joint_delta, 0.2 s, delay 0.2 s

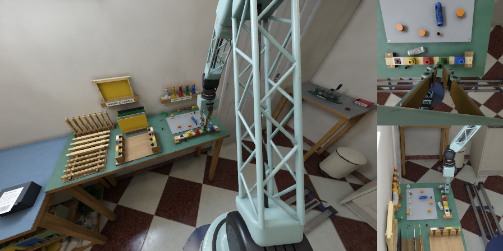R joints 17 34 116 1 31 -9, 672 -192 93, -1 2 -100, -15 -99 -1, 17. Torso joints 160. Camera 58 179 710, 70 -28 -66, -37 -93 0

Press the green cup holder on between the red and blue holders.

R505512500488477513491
